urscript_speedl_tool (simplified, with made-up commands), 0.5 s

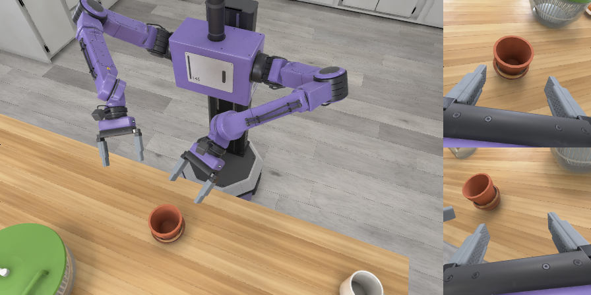R -294 740 498, 15 61 -78, -99 10 -11, 94. L -102 751 409, -56 57 -60, -73 0 68, 94. Camera 896, 0 81 59, 100 0 0

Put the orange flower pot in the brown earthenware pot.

right: speedl(in_tool([0.000, 0.000, 0.000, 0.00, 0.00, 0.00]), a=5)
right: rq_move(0)
left: speedl(in_tool([0.011, 0.008, -0.035, 0.03, 0.01, -0.02]), a=5)
left: rq_move(0)
